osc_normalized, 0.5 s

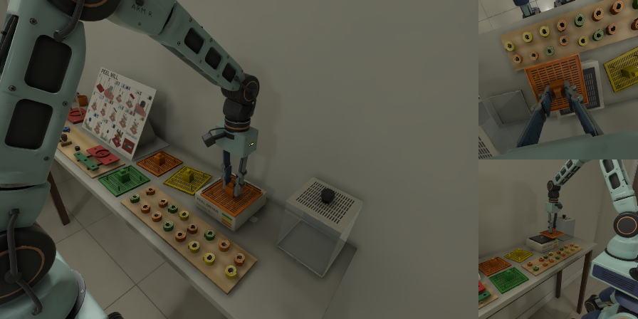R 504 -33 944, -1 -1 -100, 2 100 -1, 29. Base. Camera 43 -376 1401, 69 49 -54, 62 -78 8

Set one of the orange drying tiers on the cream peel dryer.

[0.340, 0.270, -0.094, -0.008, -0.005, 0.023, 0.69, 0.000, 0.000, 0.000]
